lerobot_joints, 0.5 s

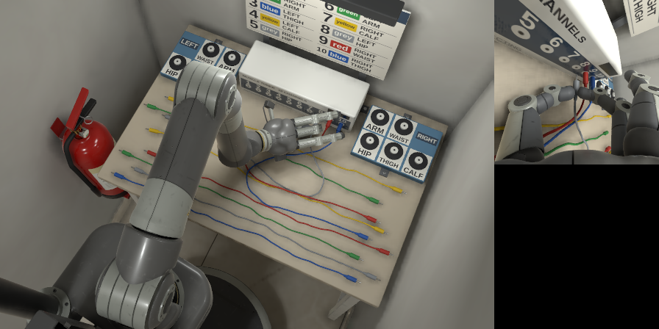R joints -12 70 -2 107 62 -69 50, 701 -53 49, 76 -46 -47, 7 -65 76, 4, tips 0 -15 159, 30 93 176, 0 12 161, -30 93 176. Torso joints 946. Base. Camera 61 -271 1470, 29 21 -93, 52 -85 -3
{"j1.pos": -11.9, "j2.pos": 69.9, "j3.pos": -2.1, "j4.pos": 107.0, "j5.pos": 61.9, "j6.pos": -68.9, "j7.pos": 49.6, "grip.pos": 2, "thumb_x.pos": 0.0, "thumb_y.pos": -15.4, "thumb_z.pos": 159.1, "index_x.pos": 30.3, "index_y.pos": 93.1, "index_z.pos": 176.3, "middle_x.pos": 0.0, "middle_y.pos": 11.5, "middle_z.pos": 161.2, "ring_x.pos": -30.3, "ring_y.pos": 93.4, "ring_z.pos": 176.3, "t1.pos": 946.4, "forward.pos": 0.0, "left.pos": 0.0, "turn_left.pos": 0.0}

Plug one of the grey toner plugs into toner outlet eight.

{"j1.pos": -12.3, "j2.pos": 69.6, "j3.pos": -1.8, "j4.pos": 103.3, "j5.pos": 66.3, "j6.pos": -63.8, "j7.pos": 41.8, "grip.pos": 0, "thumb_x.pos": 0.0, "thumb_y.pos": -7.4, "thumb_z.pos": 154.1, "index_x.pos": 30.3, "index_y.pos": 93.4, "index_z.pos": 176.0, "middle_x.pos": 0.0, "middle_y.pos": -1.5, "middle_z.pos": 153.2, "ring_x.pos": -30.3, "ring_y.pos": 93.2, "ring_z.pos": 176.5, "t1.pos": 946.4, "forward.pos": 0.2, "left.pos": 0.0, "turn_left.pos": 0.0}
